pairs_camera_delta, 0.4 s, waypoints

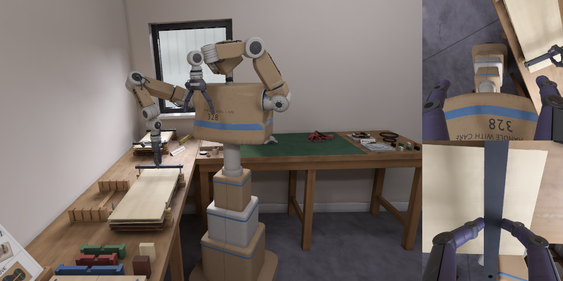R -295 139 1505, 5 95 29, 5 -30 95, 19, tips 0 -18 146, 0 18 146. L -59 -141 1251, 5 96 29, -89 -9 44, 126, tips 0 75 146, 0 -74 147. Base. Camera 688, -5 -96 -29

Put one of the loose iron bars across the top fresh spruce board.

R: position x=+1 y=+24 z=+7 rotation rx=+0.2 ry=+0.3 rz=-0.4 grip=-15 thumb thumb_x=+0 thumb_y=+26 thumb_z=-13 index index_x=+0 index_y=-38 index_z=-22 | L: position x=+0 y=+0 z=+1 rotation rx=+0.0 ry=+0.0 rz=+0.1 | base forward=+0 left=-1 turn_left=+0.0
